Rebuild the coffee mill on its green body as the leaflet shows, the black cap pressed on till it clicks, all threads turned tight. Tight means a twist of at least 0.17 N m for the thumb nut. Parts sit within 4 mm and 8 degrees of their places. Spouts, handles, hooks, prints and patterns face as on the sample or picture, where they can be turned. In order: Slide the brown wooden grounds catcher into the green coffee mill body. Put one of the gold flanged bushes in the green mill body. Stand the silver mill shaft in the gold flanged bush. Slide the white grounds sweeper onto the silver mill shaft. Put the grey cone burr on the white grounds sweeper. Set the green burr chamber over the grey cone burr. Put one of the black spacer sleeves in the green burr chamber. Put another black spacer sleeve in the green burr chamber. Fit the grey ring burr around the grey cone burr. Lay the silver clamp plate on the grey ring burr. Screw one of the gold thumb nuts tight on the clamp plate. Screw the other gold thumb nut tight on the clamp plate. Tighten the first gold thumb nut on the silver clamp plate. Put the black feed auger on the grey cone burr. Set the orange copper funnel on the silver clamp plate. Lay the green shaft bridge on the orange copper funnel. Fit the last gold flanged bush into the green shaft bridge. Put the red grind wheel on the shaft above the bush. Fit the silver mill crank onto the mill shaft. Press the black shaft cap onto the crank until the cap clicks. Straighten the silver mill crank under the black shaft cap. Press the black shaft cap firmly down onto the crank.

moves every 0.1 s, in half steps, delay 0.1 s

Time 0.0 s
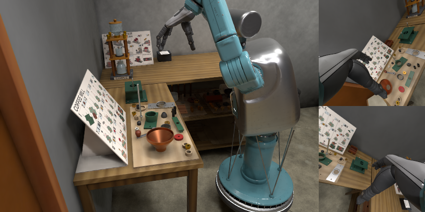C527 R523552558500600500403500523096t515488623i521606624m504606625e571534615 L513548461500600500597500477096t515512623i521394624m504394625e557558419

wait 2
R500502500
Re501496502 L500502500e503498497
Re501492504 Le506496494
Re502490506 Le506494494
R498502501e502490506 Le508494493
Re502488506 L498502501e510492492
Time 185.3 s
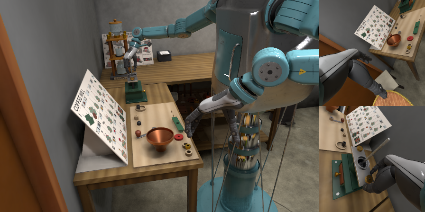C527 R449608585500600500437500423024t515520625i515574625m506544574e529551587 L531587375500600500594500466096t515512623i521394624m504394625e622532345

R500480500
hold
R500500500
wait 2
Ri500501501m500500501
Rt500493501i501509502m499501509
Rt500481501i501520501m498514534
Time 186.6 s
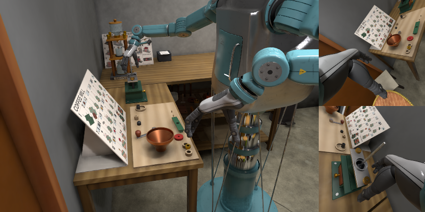C527 R449605585500600500437500423093t515490624i521604625m505593626e529550588 L531587375500600500594500466096t515512623i521394624m504394625e622532345

Rt500499500
Rt500507501i501499500m500497500
Rt500513501i501494500m500490500
Rt500516501i501491500m500488500
Rt500513500i500493499m500488500
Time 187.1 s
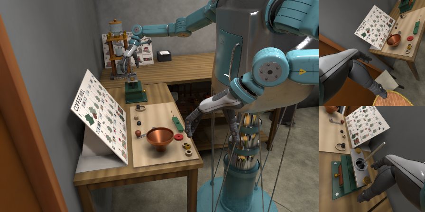C527 R449605585500600500437500423091t515494624i524599626m506601625e529550588 L531587375500600500594500466096t515512623i521394624m504394625e622532345

Rt500513500i500492499m500488500
Rt500514500i500490499m500488500
Rt500514500i500489500m500488500
Rt500512500i500488500m500488500
Ri500488500m500488500
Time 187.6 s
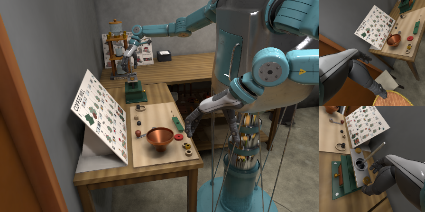C527 R449605585500600500437500423053t515515624i524584625m506582625e529550588 L531587375500600500594500466096t515512623i521394624m504394625e622532345

Rt500501500i500490500m500495500
Rt500502500i500495500m500495500
Rt501500500i500499500m500499500
Rt501505499i500499499m500496499
Rt500499500i500499500m501500500
Rt500503500i500498500m500498500
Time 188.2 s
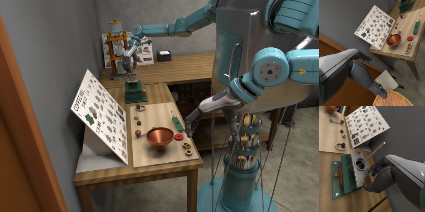C527 R449605585500600500437500423032t516524624i524571625m506570625e529550588 L531587375500600500594500466096t515512623i521394624m504394625e622532345

Rt500499501i500500501m500500501
Rt500502500m500499500
Rt500499500m500501500
Ri500499500
hold
R501502502
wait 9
R500502500
hold
hold
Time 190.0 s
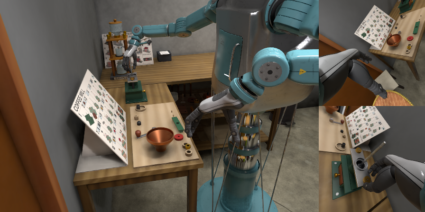C527 R449605585500600500437500423032t515523624i524570626m506571625e529550588 L531587375500600500594500466096t515512623i521394624m504394625e622532345

hold
R500500500500496500500
R501500502500476500500
R501502502500456500500
R499512498500464500500
R499522496
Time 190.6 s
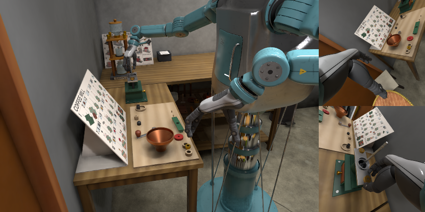C527 R449606586500600500450500413032t515523624i524570626m506571625e523549584 L531587375500600500594500466096t515512623i521394624m504394625e622532345

R502518499
R501508502500500500500
hold
hold
hold
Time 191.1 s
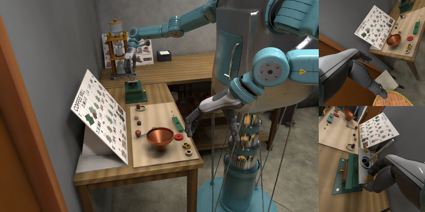C527 R449609585500600500456500410032t515523624i524570626m506571625e519548580 L531587375500600500594500466096t515512623i521394624m504394625e622532345

R500498500t500505500i500494500m500495500
R499498498
Ri500494500m500495500
Rt500504500i500493500m500495500
Rt500499500i500494500m500495500
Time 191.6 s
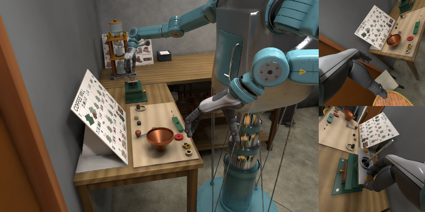C527 R449609585500600500456500410023t515527624i524564626m506566625e519548580 L531587375500600500594500466096t515512623i521394624m504394625e622532345

Ri500493500m500495500
Ri500498499m500495500
R501500502500504500500m500495500
R499500504500526500500t500508499i499494498m500498499
R499500504502548499500t501520495i498488497m500493496
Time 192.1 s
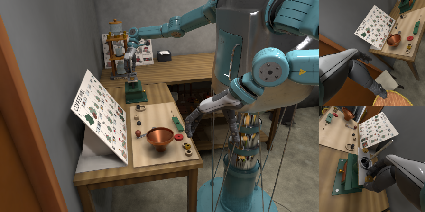C527 R449609585500600500453500412020t515525625i524560626m506560626e520548580 L531587375500600500594500466096t515512623i521394624m504394625e622532345

R501500502500558500500t503530490i496482494m499487493e577512553
R501500502501562502500t504531487i496481492m499484491
R501500502501562502500t506532487i495480492m499482491
R499498503501562502500i496482493
R499498503498562501500t508530488
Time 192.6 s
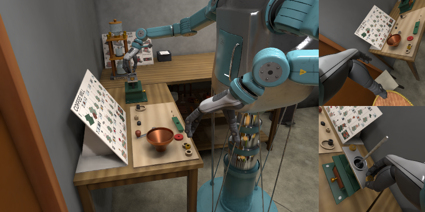C527 R449609585501600501415501447014t511530624i524556625m508562626e537551592 L531587375500600500594500466096t515512623i521394624m504394625e622532345

R499498504498562501500i497484493
R499498504500562500500t511531488i495486494m495480490
R501498504501564502500
R501498504501564502500t513531487
R500498506500564500500
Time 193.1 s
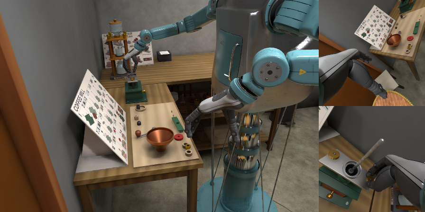C527 R449609584500600500400500500012t509531624i524555626m502561625e543547597 L531587375500600500594500466096t515512623i521394624m504394625e622532345

R500500506502564499500t514530487i497483492m504482491
R500498506502560499500
R501498504500546500500
R501498502500532500500
R500498500502524499500
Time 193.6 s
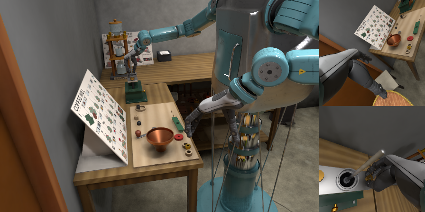C527 R449609585500600499411500546011t512532623i528554625m505561626e542552594 L531587375500600500594500465096t515512623i521394624m504394625e622532345

R500498500502522499500
R500498500500522500500t514529488i492484492m499480490
R501498502500524500500
R500498500500538500500
R498498501500548500500t508528489i491488495m505488494
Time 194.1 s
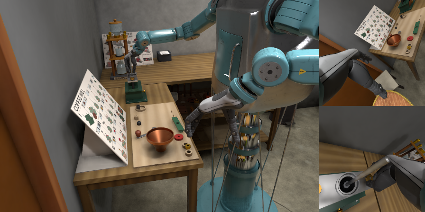C527 R449609585500600500423500564006t510533623i529553625m500556624e539556591 L531587375500600500594500465096t515512623i521394624m504394625e622532345

R498498501500536500500
hold
Rt512523490i493484493m502482491
hold
hold
R498498505t507512496i496492497m501490496
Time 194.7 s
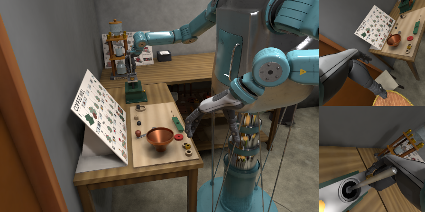C527 R449609585500600500437500578007t506536622i528555626m503563626e536559587 L531587375500600500594500466096t515512623i521394624m504394625e622532345

R498496505t500501500i500501500m500501500
Rt500499500i500502500m500502500
Rt500499500i500503500m501503500
Rt501499500i500503500m501502500
Rt501498500i500504500m500502500
Rt505492501i498512500m501507500
Rt509488501i496515499m502508499
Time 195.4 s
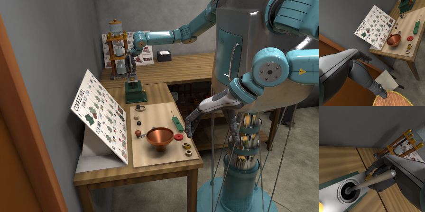C527 R449608585500600500437500578015t505532623i529559626m503566626e536559587 L531587375500600500594500466096t515512623i521394624m504394625e622532345

Rt510489501i497511499m503504499
R500502500500494500500t506496501i497504500m502499500
R500504500500466500500i498499500
R500502500500438500500m501498500
R500500500500422500500
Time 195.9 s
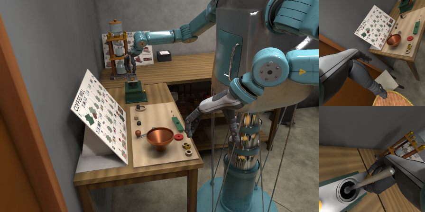C527 R449609585500600500430500571034t515522624i524572625m506571626e537558588 L531587375500600500594500466096t515512623i521394624m504394625e622532345

R500498500498418501500t500501500i500499500
R502500499498418501500
R501500497498418501500
R500500500498422501500
R497498503500426500500
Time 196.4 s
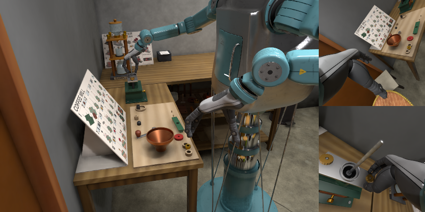C527 R449609585501600500400501506032t515523624i524570625m506570625e544548597 L531587375500600500594500466096t515512623i521394624m504394625e622532345

R498500501500450500500
R499500498498478501500
hold
hold
hold
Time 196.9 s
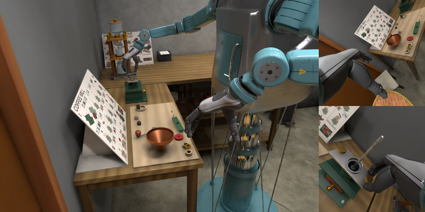C527 R449609585500600500405500470032t515523624i524570625m506570625e542547596 L531587375500600500594500466096t515512623i521394624m504394625e622532345

R502502499502500499500t500504500i500496500m500495500
hold
Rt500504500i500495500m500495500
Rt500504500i500495500m500494500
Rt500504500i500495500m500495500
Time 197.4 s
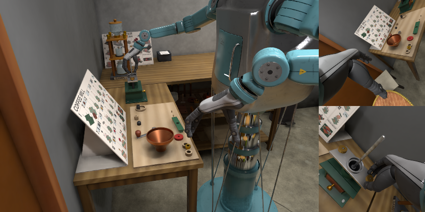C527 R449609585500600500405500470023t515527624i524566625m506565626e542547596 L531587375500600500594500466096t515512623i521394624m504394625e622532345

Rt500504500i500495500m500499500
Rt500499500i500495500
R501500502500504500500t500505499i499498499m500495498
R501500502500522500500t501517495i498493497m499489496
R500502500500542500500t502524492i498490496m499486494
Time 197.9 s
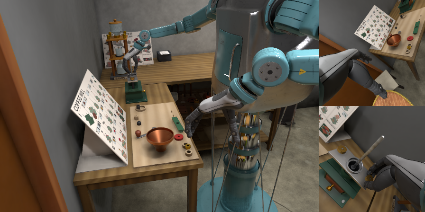C527 R449609585500600500404500473019t515529624i524562626m507563626e542547596 L531587375500600500594500466096t515512623i521394624m504394625e622532345

R500500500500552500500t503525491i498488496m499486494
R501500502500554500500t503523492i498490497
R501500502500556500500
R501500504501556502500t505525491i498491497m499484493
R502500506501556502500t507528489i498490496m499482492e491518488
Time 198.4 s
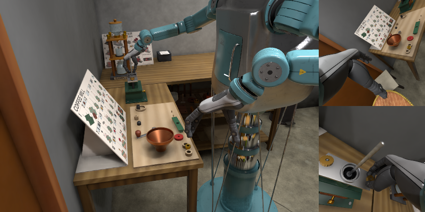C527 R449609584500600500402500519014t512531624i523558624m507563626e543548597 L531587375500600500594500466096t515512623i521394624m504394625e622532345

R502498506502554499500t509529488m499481491
R503498508501544497500t511529488m498480490
R503500508502530499500m497479490
R503498509502522499500
R503498509499522498500t514529488
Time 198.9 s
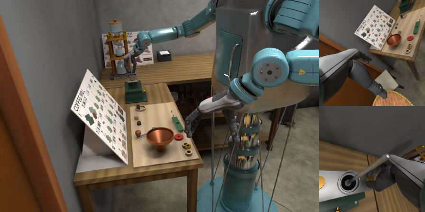C527 R449609584499600501415499552013t508532623i523556624m507565626e541553593 L531587375500600500594500466096t515512623i521394624m504394625e622532345

R503500508499522498500
R505498507501524497500t515529488
R505498507501536497500
R503500508499544498500t516528487m499478489
R505500507500534500500
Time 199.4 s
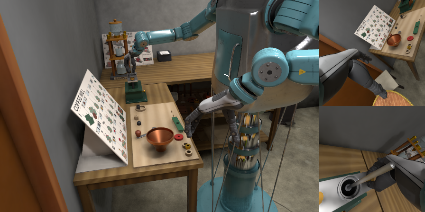C527 R449609584500600500429500571013t508533623i524557624m506564626e538556590 L531587375500600500594500466096t515512623i521394624m504394625e622532345

Rt518529487
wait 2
R504498505t510515495i498495498m497488495
R504496505t499500500i500499500m500499500
Rt500499500i500501500m500501500
Rt501499500i500502500m501502500
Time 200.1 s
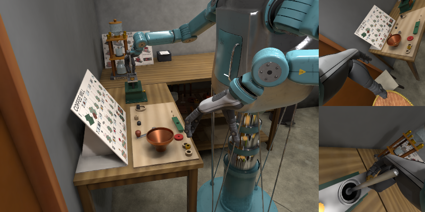C527 R448609585499600500437499577015t507531623i525557624m508565627e536558587 L531587375500600500594500466096t515512623i521394624m504394625e622532345

Rt502498500i500503500
Rt501498500i499503500m500502499
Rt504492500i500508500m499505499
R502496499t505494501i500510500
R501474497t505495501i499510500m498502499
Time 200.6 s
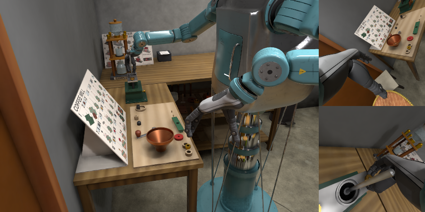C527 R449608586499600501438499578026t510526623i525565625m508570626e536558587 L531587375500600500594500465096t515512623i521394624m504394625e622532345

R499446498t504499501i499504501
R500416500i499500501
R501400497499496498500
R503404490499484498500e495458521
R503420484500472500500e502460523
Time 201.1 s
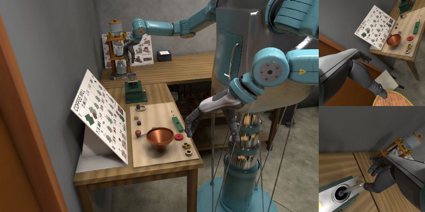C527 R449590585500600500436500576032t515523624i524571626m507571625e534553590 L531587375500600500594500466096t515512623i521394624m504394625e622532345

R503446480500466500500e509468520
R503466478500462500500
R503482478499462498500
R503490478499462498500
R503494478500462500500
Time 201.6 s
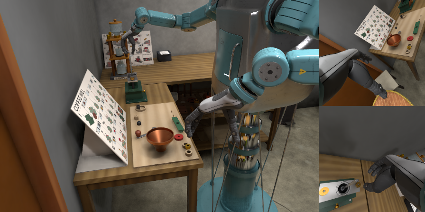C527 R450578579500600501415500552032t515523624i524570626m507571625e537545595 L531587375500600500594500466096t515512623i521394624m504394625e622532345

R503496480500462500500
R503498480498462501500
R504500477498462501500
R504500477500462500500
R503498478500464500500
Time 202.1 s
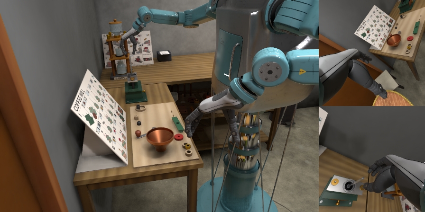C527 R451578573500600501402500519032t515523624i524570626m507571625e541541598 L531587375500600500594500466096t515512623i521394624m504394625e622532345

R503498478500464500500
R503498480499462498500
R503498480499462498500
R503498478498462501500
R503500478500462500500
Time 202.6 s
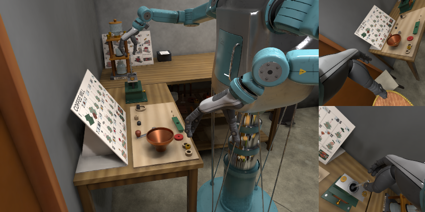C527 R452577568500600501401500485032t515523624i524570626m507571625e542539599 L531587375500600500594500466096t515512623i521394624m504394625e622532345

R503498478500462500500
R503498478500462500500
R504500477500462500500
R505502479500462500500
R503504480500462500500
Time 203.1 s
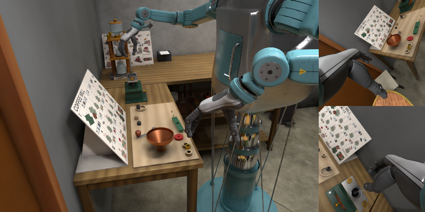C527 R453577562500600501413500451032t515523624i524570626m507571625e540541598 L531587375500600500594500466096t515512623i521394624m504394625e622532345

R503510478499462498500
R503516478499462498500
R503536478500464500500
R503556480500466500500
R502582489500476500500
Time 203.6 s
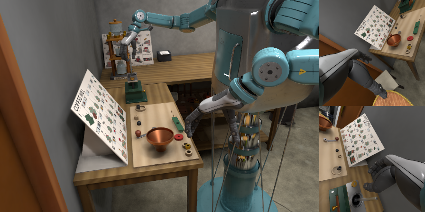C527 R453583556500600500434500425032t515523624i524570626m507571625e535545594 L531587375500600500594500466096t515512623i521394624m504394625e622532345

R502600495500488500500
R502600499
R500584500
R500558500
R500534500
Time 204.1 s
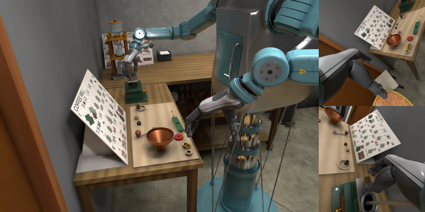C527 R454606555500600500441500419032t515523624i524570626m507571625e535555589 L531587375500600500594500466096t515512623i521394624m504394625e622532345

R500516500
hold
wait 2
R500498500t500505500i500494500m500496500
R500496500
Ri500494500m500496500
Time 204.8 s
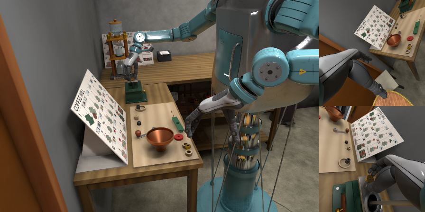C527 R454609555500600500441500420031t515524624i524569626m507570625e535557588 L531587375500600500594500466096t515512623i521394624m504394625e622532345

Rt500504500i500494500m500496500
Rt500499500i500494500m500496500
Ri500494500m500496501
Ri500498499m500495500
R498500501500504500500m500495500
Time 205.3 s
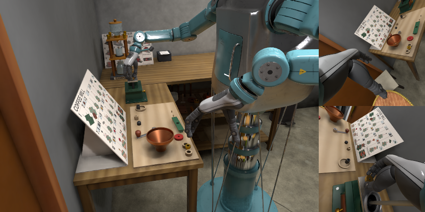C527 R454608554500600500441500420020t515526625i524560626m507563626e535557588 L531587375500600500594500466096t515512623i521394624m504394625e622532345

R501500502500524500500m500497500
R501500502500548500500t501513497i498492498m499495498
R501500502500560500500t503525493i497486496m499490495
R501500502500562500500t504533487i496482493m499485491
R500500500501562502500m499485492
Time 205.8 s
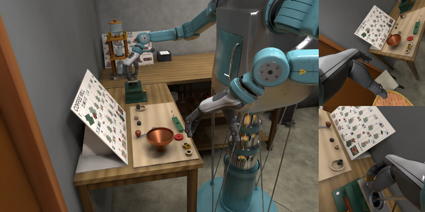C527 R454609554500600500417501444016t513529624i524559625m506561626e540556591 L531587375500600500594500466096t515512623i521394624m504394625e622532345

R499500503501564502500i497483493m499483491
R499500504500564500500t506530488
R498500505500564500500t508530488i497485494m498481491
R499500504500564500500t510530488i496487495
R500498506500564500500
